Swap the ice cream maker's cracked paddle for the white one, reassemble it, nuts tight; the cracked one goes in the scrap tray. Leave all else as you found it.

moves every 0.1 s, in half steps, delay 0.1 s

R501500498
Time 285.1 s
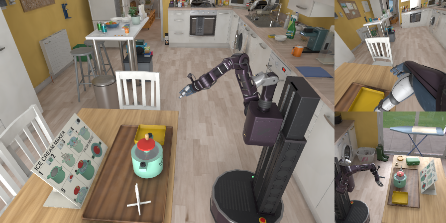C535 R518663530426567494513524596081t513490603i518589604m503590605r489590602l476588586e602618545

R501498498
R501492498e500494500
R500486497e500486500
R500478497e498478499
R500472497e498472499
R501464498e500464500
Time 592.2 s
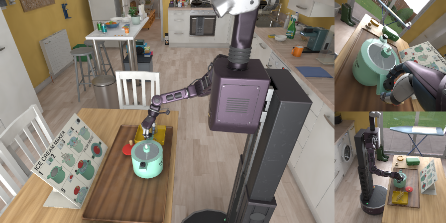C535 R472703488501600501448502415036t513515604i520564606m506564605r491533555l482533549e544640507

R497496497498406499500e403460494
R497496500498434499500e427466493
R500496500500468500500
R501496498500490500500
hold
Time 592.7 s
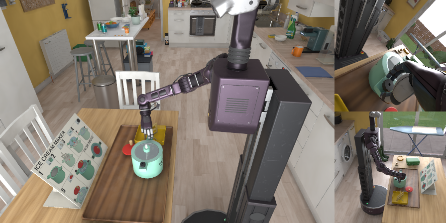C535 R471703487500600500515500401036t513515604i520564606m506564605r491533555l482533550e525633505

R501498498
Rt500503500i499495500m499496500
Rt500505500i499494500m499494500
Ri500493500
R500500497t500504500i500493500m500494500e496490505
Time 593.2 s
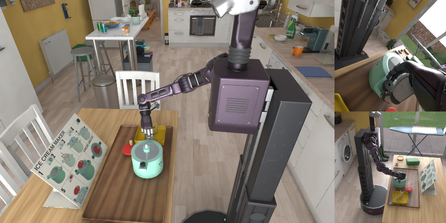C535 R471703487500600500516500401030t513518604i520560606m505560606r491533555l482533550e525633505

R500500497502502501500t500504500i500493500m500494500e496488507
Rt500501500i500498499m500494499e499488507
Rt500504499i499496498m500498498
R500500500500502500500t500510498i499493498m500496498r500501498l500500499
R500498500500504500500t501515496i499491498m500493497r500500497l500500498e498492506
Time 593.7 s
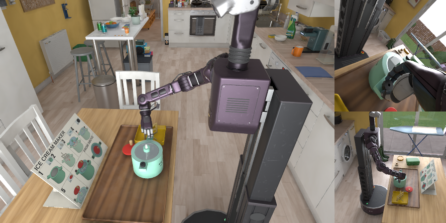C535 R471703487500600500515500401023t513520605i520555606m505556606r491533555l482533550e524631506

R501498498500516500500
R501498498500534500500t501514496i498489497m500492497r500500498l501500498
R501498498500562500500i498490497r500500498l501501498
R501498498500588500500r500500498
R500498500502602501500t502514496r500500498l500500498
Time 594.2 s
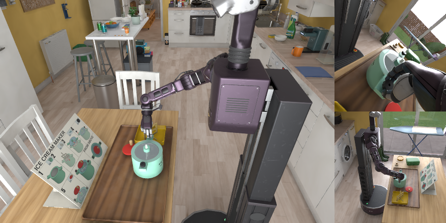C535 R471703487500600501492501400020t512522604i520554606m506556605r491534552l482533547e529630510

R500500500502608501500
R500500500502600501500m499491497r500500498l500500498
R500498500499592502500e551500511
R500498497499586502500e560534488
R500498497499588502500t503514496r500501499l500501499e572570461
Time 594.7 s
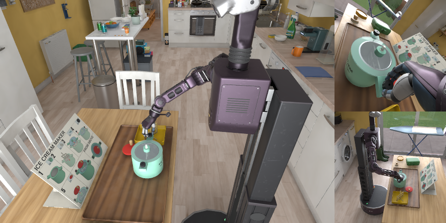C535 R471703487501600501420501440020t512522604i520554606m505556605r492534549l482534544e544627516

R501498498500596503500t503512497i499492498m500493498r500501499
R502498501503602503500t503514496m500493497e557596417
R502498501504606501500i498491497m500492497r500501499
R502498501502610501500
R502498501502606501500r500501499
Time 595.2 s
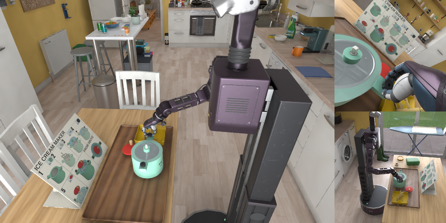C535 R471703487500600500402500518020t513522604i521554606m505556605r492535548l482535543e558648500

R503498500503590500500
R503498500501566498500
R503498500501536498500
hold
hold
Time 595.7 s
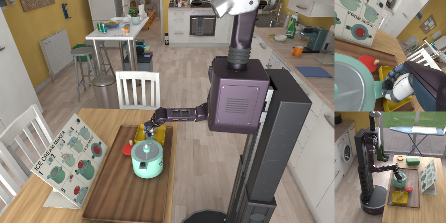C535 R471703487500600500433500575020t513522604i520554606m505555605r492535547l482535543e555660479

hold
Rt501507499i499495499m500496499
R503498500500494500500t499500500i500499500m500499500
R503498500500476500500t500498500i500502500m500502500e511486533
R503498500501450498500t500496500i500504500m500504500
R501500498501418498500t500494499i500509499m500508499r500500501l500500501
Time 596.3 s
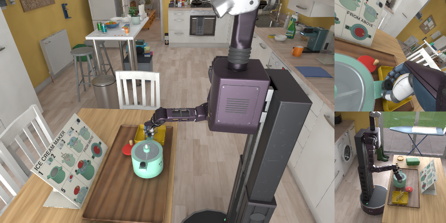C535 R471703487500600500430500572023t513520605i521555606m505556606r492535547l482535543e555659481

R501500496500392500500t500495500i499508500m500506500r500498503l500499503
R500500494498378499500t500498500i499505500r500499505l500499502
R500498494498376499500i500501500m500501500r500499503l501499504
R501498498497390500500r500500502l500500503
R502498501497402500500r500500502
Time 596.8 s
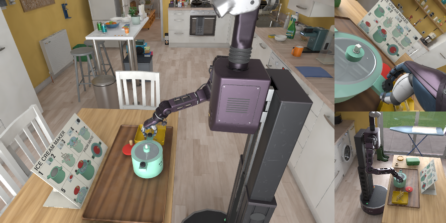C535 R471703487501600502400501492036t513515604i520564606m505563605r492534551l482534546e556642506

R500498503497414500500
R500496503497424500500r500500502l500500501
R500496500497438500500r500500502
R501496496499464502500r500500502l501499502
hold
